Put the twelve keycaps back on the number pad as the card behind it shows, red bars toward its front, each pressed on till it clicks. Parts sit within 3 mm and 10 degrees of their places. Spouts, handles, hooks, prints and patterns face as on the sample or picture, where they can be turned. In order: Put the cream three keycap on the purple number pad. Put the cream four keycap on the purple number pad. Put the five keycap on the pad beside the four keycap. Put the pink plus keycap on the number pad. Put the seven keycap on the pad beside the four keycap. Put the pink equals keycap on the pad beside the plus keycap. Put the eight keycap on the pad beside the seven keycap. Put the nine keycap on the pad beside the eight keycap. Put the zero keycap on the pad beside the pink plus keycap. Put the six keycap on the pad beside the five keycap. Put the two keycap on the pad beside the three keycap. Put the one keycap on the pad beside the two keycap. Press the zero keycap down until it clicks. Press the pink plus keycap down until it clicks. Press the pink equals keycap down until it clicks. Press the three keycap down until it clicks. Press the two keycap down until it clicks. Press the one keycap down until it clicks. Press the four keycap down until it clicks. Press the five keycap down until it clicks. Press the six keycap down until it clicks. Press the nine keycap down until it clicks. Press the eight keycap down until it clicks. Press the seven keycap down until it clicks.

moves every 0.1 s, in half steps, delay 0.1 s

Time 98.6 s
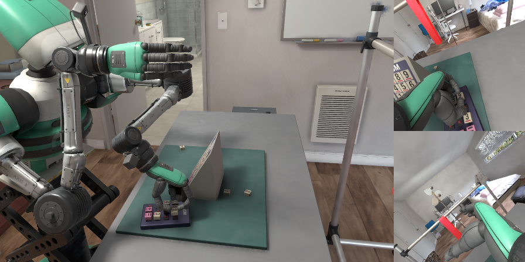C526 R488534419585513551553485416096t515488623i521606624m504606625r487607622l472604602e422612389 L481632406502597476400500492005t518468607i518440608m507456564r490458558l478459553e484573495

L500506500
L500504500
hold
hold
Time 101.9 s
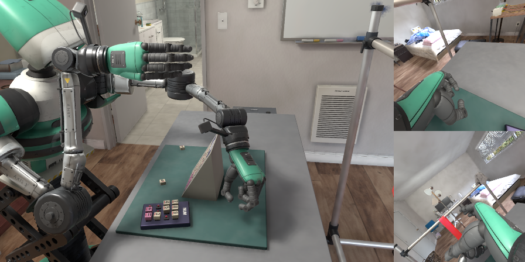C526 R488534419585513551553485416096t515488623i521606624m504606625r487607622l472604602e422612389 L519622397469593478442500582011t517472607i517434608m507457574r490459566l478461560e486578506

L510504535498538504500
L505504540498538504500
L501504546498538504500e500506498
L496504552498538504500
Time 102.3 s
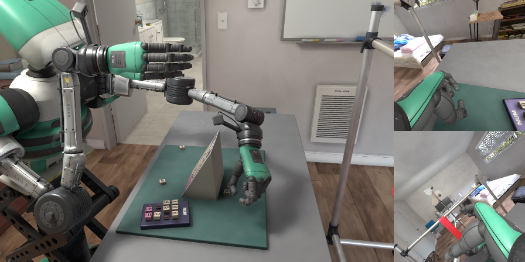C526 R488534419585513551553485416096t515488623i521606624m504606625r487607622l472604602e422612389 L521623405462591486466500594011t517472607i517434608m507457574r490459566l478461560e485582504

L494504558500538504500
L490506559500538504500
L490508557500538504500
L490510557502538506500
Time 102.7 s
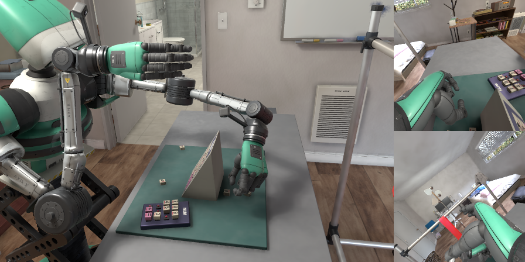C526 R488534419585513551553485416096t515488623i521606624m504606625r487607622l472604602e422612389 L519625418457590496493501600011t517472607i517434608m507457574r490459566l478461560e485584505

L488512557502538506500
L488516553502536504500
L493520546502530504500
L494528532502520502500
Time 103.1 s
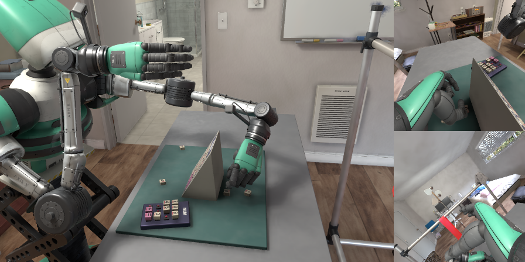C526 R488534419585513551553485416096t515488623i521606624m504606625r487607622l472604602e422612389 L517628429455589508519501598011t517472607i517434608m507457574r490459566l478461560e485585504

L497534518502510500500
L497528508502504500500
L498518502
L500510498
